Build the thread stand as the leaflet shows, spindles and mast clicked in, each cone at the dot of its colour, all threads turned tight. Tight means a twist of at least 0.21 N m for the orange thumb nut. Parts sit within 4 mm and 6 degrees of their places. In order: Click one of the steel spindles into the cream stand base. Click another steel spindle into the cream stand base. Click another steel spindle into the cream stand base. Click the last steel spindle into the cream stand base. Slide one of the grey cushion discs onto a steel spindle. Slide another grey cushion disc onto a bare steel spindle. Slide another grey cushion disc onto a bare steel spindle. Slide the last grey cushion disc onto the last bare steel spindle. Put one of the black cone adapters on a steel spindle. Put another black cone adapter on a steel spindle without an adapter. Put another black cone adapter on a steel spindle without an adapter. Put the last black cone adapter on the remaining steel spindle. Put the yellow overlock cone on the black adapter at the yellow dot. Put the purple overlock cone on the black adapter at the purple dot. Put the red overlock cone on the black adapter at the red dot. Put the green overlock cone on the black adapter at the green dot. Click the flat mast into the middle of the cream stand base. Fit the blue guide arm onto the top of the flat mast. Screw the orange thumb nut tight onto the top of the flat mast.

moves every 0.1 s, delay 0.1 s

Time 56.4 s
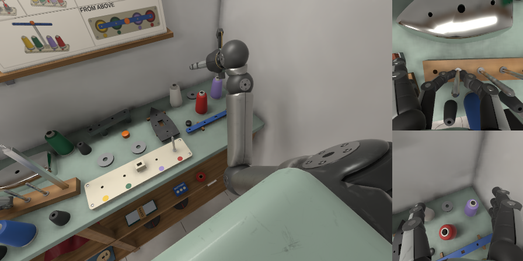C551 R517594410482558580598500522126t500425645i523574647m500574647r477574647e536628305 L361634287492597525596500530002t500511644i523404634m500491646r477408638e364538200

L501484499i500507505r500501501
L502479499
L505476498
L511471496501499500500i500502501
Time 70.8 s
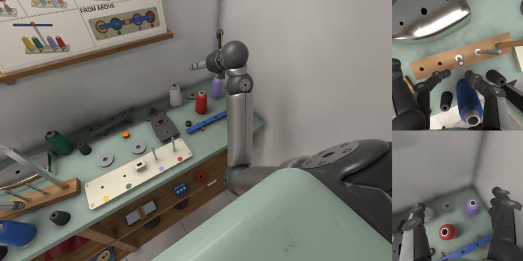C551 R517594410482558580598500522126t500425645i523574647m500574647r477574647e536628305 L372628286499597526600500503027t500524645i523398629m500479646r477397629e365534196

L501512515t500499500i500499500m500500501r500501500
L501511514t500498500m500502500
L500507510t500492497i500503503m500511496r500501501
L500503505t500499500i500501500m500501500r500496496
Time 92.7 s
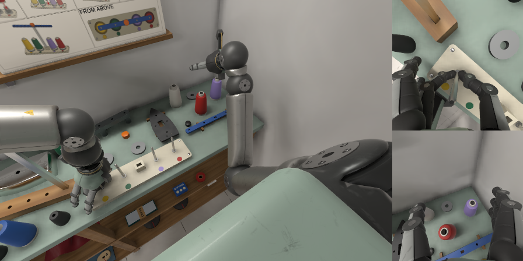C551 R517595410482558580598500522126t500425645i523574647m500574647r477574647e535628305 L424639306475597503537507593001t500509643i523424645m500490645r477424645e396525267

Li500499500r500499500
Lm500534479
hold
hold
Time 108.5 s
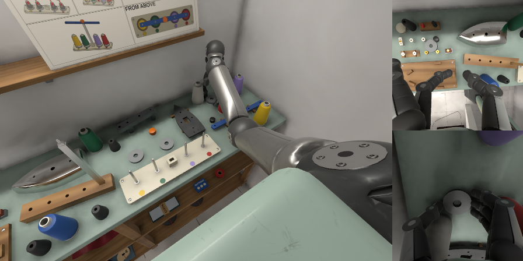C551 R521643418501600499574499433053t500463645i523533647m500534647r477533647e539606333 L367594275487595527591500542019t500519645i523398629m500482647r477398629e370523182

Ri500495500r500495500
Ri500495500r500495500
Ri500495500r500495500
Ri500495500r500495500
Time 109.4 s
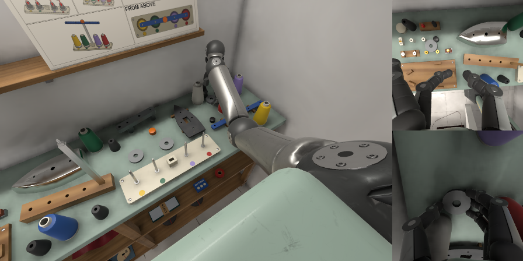C551 R521643418501600499574499433053t500462645i523524647m500533647r477523647e539607333 L367594275487595527591500542019t500519645i523398629m500482647r477398629e370523182

Rt500512498
Rt500512498i500494499r500495499
Ri500494499m500494499
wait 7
R501493500
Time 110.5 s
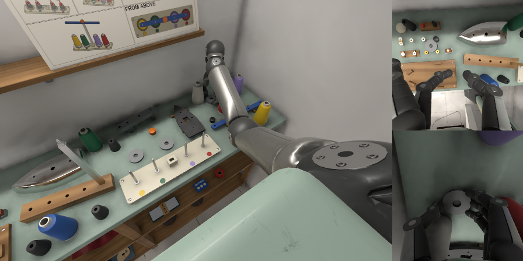C551 R521643418501600499574499433050t500464645i523524647m500532646r477522646e539606333 L367594275487595527591500542019t500519645i523398629m500482647r477398629e370523182

R501485500501500501500
R502479502503500502500
R503477504504500502500
R505476507505500503500
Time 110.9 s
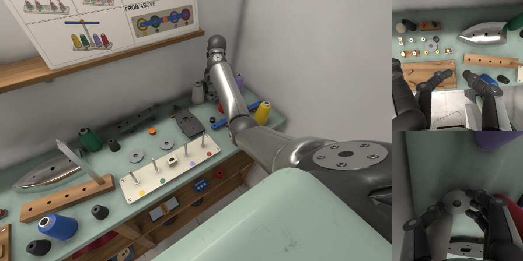C551 R522636418499600502574502433050t500464645i523524647m500532646r477523646e539606333 L367594275487595527591500542019t500519645i523398629m500482647r477398629e370523182

R506474510507500504500
R508472513510500504500
R509468515512500505500
R510465515514500507500
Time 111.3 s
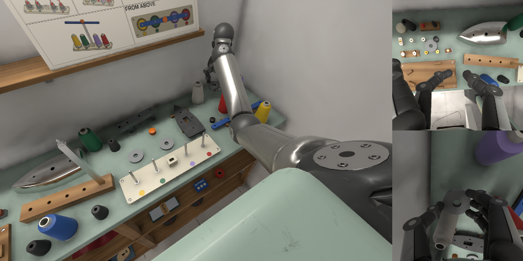C551 R524625424494599514574514434050t500464645i523524647m500532646r477523646e540604335 L367594275487595527591500542019t500519645i523398629m500482647r477398629e370523182

R511462516517500508500
R511461513518499507500
R510460509517499507500
R507462495515499508500
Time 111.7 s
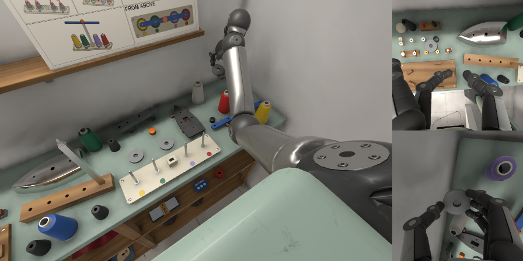C551 R529608431483591538571537441050t500464645i523524647m500532646r477523646e540605334 L367594275487595527591500542019t500519645i523398629m500482647r477398629e370523182

R503467480513499508500
R497481463511499507500e486524475
R491493451509499507500
R485508449506499507500
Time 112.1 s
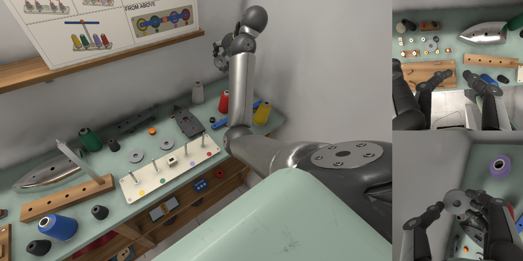C551 R529597420473580554567556450050t500464645i523524647m500532646r477523646e535611328 L367594275487595527591500542019t500519645i523398629m500482647r477398629e370523182

R480520452503499507500
R477529458502499506500
R475531462501499505500
R478522465502500505500
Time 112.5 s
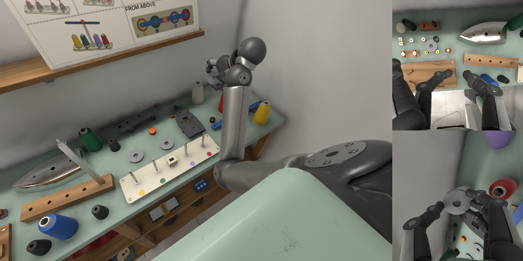C551 R520606401465574558562564455050t500464645i523524647m500532646r477523646e528624308 L367594275487595527591500542019t500519645i523398629m500482647r477398629e370523182

R483509468502500504500
R491502479
R497500490501500501500
R500499497
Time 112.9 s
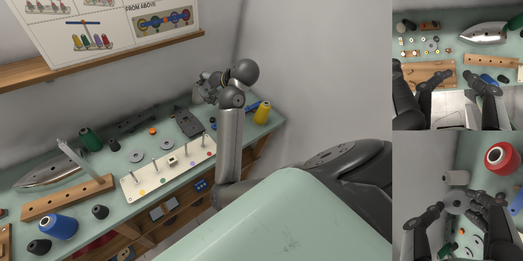C551 R514610390463571560559568456050t500464645i523524647m500532646r477523646e525630293 L367594275487595528591500542019t500519645i523398629m500482647r477398629e370523183

hold
hold
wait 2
R501500500e496498499
Re494494496 L501500500e499497502
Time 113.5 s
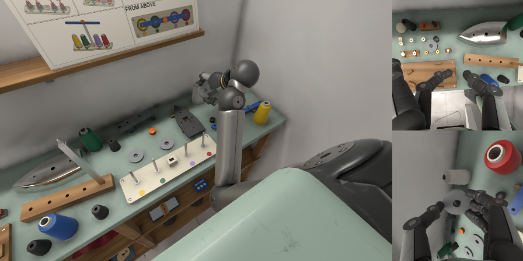C551 R513610389462570560558569457050t500464645i523524647m500532646r477523646e525631292 L367594275487595527591500542019t500519645i523398629m500482647r477398629e370523182

Re493490493 Le498494502
Re494488492 L502499499e498492502
Re495490493 L502498499e499492501
Le499495501
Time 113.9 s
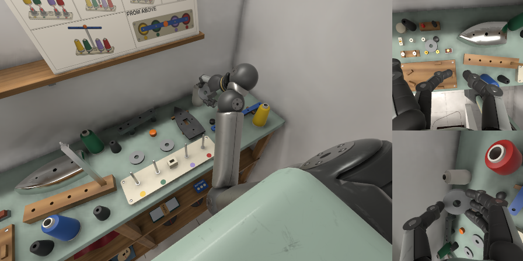C551 R513613390462570560558569457050t500464645i523524647m500532646r477523646e522631289 L367597275487595527591500542019t500519645i523398629m500482647r477398629e370525183

hold
hold
hold
hold
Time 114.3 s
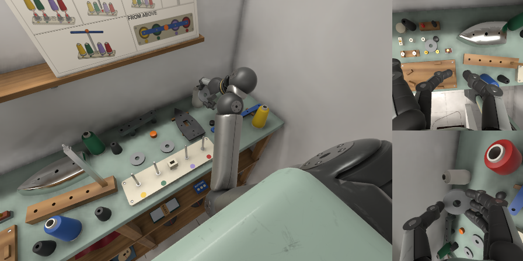C551 R513615390462570560558568457050t500464645i523524647m500532646r477523646e521631287 L367599275487595527591500542019t500519645i523398629m500482647r477398629e369525183

R500500499502498494500
R499501498503497488500
R499503497504497485500
R498504496504497484500
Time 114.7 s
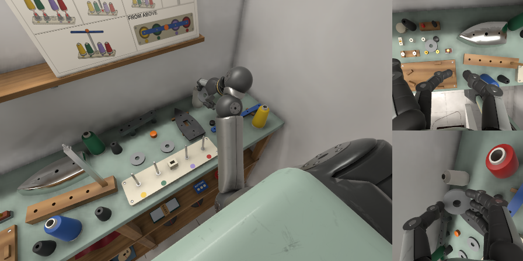C551 R513615389469573561567562460050t500464645i523524647m500532646r477523646e529633288 L367599275487595527591500542019t500519645i523398629m500482647r477398629e370525183

R497504497504496484500
R497503497504496484500
R497503497504496485500
R498503497504496485500
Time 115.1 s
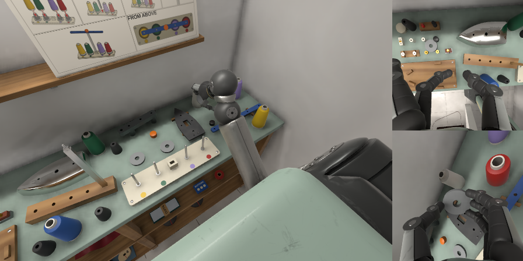C551 R511617388484574565583546467050t500464645i523524647m500532646r477523646e553634293 L367599275487595527591500542019t500519645i523398629m500482647r477398629e369525183

R498504497504496484500
R498504497504496484500
R498503497504496485500
R498502497503497487500
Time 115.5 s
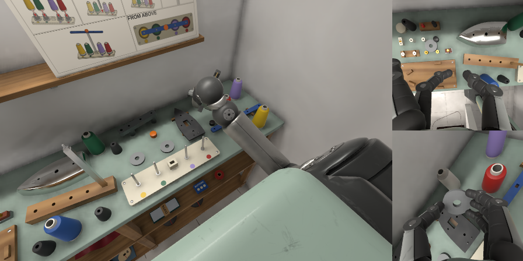C551 R509619387498572569593526475050t500464645i523524647m500532646r477523646e573626304 L367599275487595527591500542019t500519645i523398629m500482647r477398629e369525183

R499501498502498493500
hold
hold
hold
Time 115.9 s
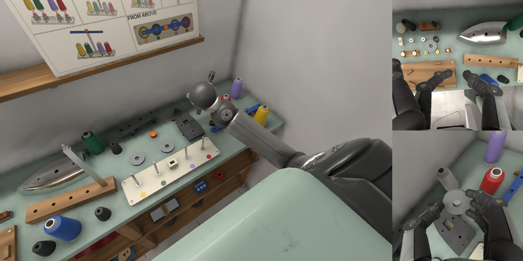C551 R509619387503570571596518478050t500464645i523524647m500532646r477523646e579620311 L367599275487595527591500542019t500519645i523398629m500482647r477398629e369525183

R497500500500494496500
R494500501501488492500
R492500501501485490500
R491499501501484490500
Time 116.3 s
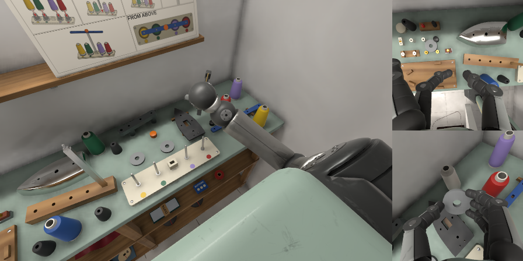C551 R506619387500570572599509492050t500464645i523524647m500532646r477523646e577622309 L367599275487595527591500542019t500519645i523398629m500482647r477398629e369525183

R491499501502484490500
R491500501502485491500
R492500501502485490500
R492500501503485490500
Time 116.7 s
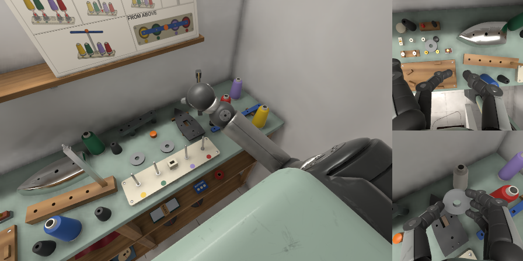C551 R502620388494568573599495512050t500464645i523524647m500532646r477523646e575624307 L367599275487595527591500542019t500519645i523398629m500482647r477398629e369525183

R492500501503485490500
R492500501503485490500
R491500501503485490500
R492500501504486491500
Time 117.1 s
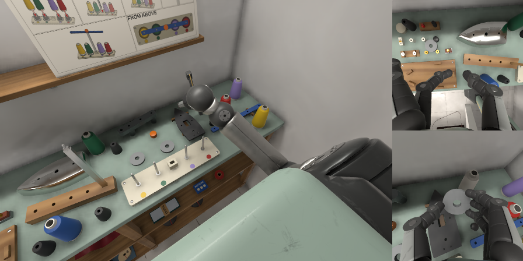C551 R498620388489566574592479533050t500464645i523524647m500532646r477523646e572626305 L367599275487595527591500542019t500519645i523398629m500482647r477398629e369525183

R492500501504485490500
R492500501504485490500
R491499501504486490500
R492499501505486490500
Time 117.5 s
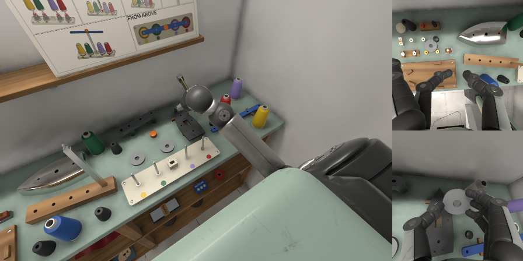C551 R494620389482564574578463550050t500464645i523524647m500532646r477523646e570627303 L367599275487595527591500542019t500519645i523398629m500482647r477398629e369525183

R492500501505485490500
R492500501505486490500
R491500501505486490500
R492500502506486489500
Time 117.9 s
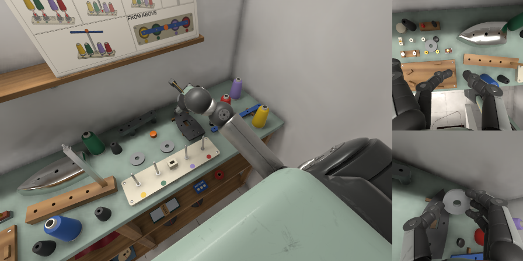C551 R490620390477562575559448561050t500464645i523524647m500532646r477523646e569628303 L367599275487595527591500542019t500519645i523398629m500482647r477398629e369525183

R492500501506487490500
R492499501506486490500
R492500501506486490500
R492500501507486489500e508491514
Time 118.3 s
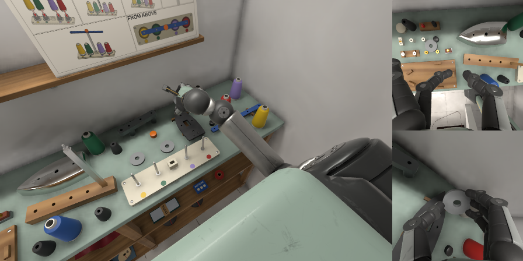C551 R485620391470559575533433566050t500464645i523524647m500532646r477523646e570626305 L367599275487595527591500542019t500519645i523398629m500482647r477398629e369525183

R492500502507487489500e512487518
R493500502507487490500e512487516
R492500501507487490500e512486515
R492500501507487490500e512484516
